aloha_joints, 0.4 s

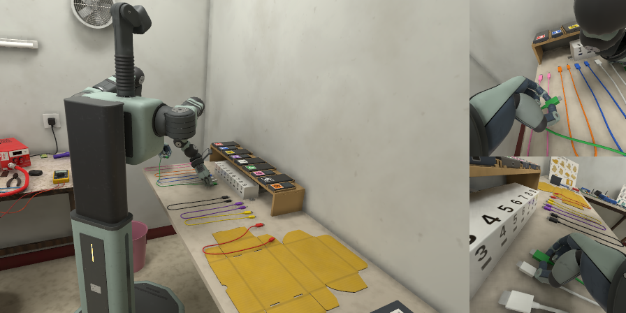R joints 96 -15 24 81 69 -35 148, 411 -209 -1, 27 -42 -86, -84 -54 0, 5, tips 15 26 91, 15 52 92, 5 37 62, -9 34 55. L joints 117 -7 -15 114 -55 23 -16, 449 73 73, -18 -48 -86, -94 34 1, 3, tips 15 -27 90, 15 -48 91, 6 -38 52, -9 -36 47. Torso joints 747. Base. Camera -873 -731 647, 90 29 -33, 33 -94 8
[2.040, -0.126, -0.255, 1.990, -0.963, 0.393, -0.272, 0.04, 0.015, -0.027, 0.090, 0.015, -0.048, 0.091, 0.006, -0.038, 0.052, -0.009, -0.036, 0.047, 1.683, -0.260, 0.420, 1.416, 1.210, -0.607, 2.590, 0.07, 0.015, 0.026, 0.091, 0.015, 0.052, 0.092, 0.005, 0.037, 0.062, -0.009, 0.034, 0.055, 0.747, 0.000, 0.000, 0.000]

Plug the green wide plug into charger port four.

[2.042, -0.127, -0.255, 1.991, -0.963, 0.393, -0.271, 0.00, 0.016, -0.033, 0.087, 0.016, -0.042, 0.088, 0.006, -0.038, 0.052, -0.009, -0.036, 0.047, 1.676, -0.264, 0.414, 1.406, 1.210, -0.612, 2.584, 0.00, 0.016, 0.039, 0.084, 0.018, 0.039, 0.085, 0.005, 0.037, 0.059, -0.009, 0.034, 0.053, 0.747, 0.000, 0.000, 0.000]
